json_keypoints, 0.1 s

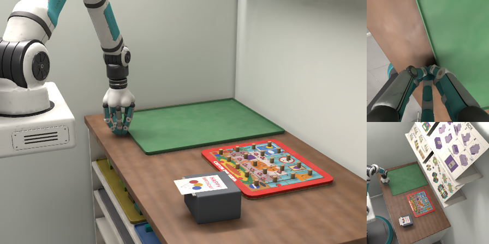R 389 399 783, 0 0 -100, 30 -95 0, 0, tips 0 -10 147, 10 -3 149, 7 8 152, -3 2 149, -13 -5 148. Base. Camera -9 -1254 1423, 33 88 -34, 93 -36 0
{"arm": {"points": [389.1, 399.1, 902.8, 386.0, 408.2, 782.8, 392.1, 389.0, 782.8], "thumb": [0.0, -9.8, 147.5], "index": [10.4, -3.1, 149.4], "middle": [7.3, 8.1, 151.5], "ring": [-2.8, 2.1, 148.8], "little": [-12.6, -4.6, 148.4]}, "base": [0.0, 0.0, 0.000]}

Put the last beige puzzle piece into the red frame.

{"arm": {"points": [377.5, 399.7, 917.8, 374.6, 408.7, 797.8, 380.7, 389.6, 797.9], "thumb": [0.0, -3.8, 144.4], "index": [3.8, 0.8, 145.2], "middle": [2.7, -2.1, 146.3], "ring": [-0.5, -2.4, 146.2], "little": [-5.1, 0.0, 143.8]}, "base": [-0.1, 0.1, 0.000]}
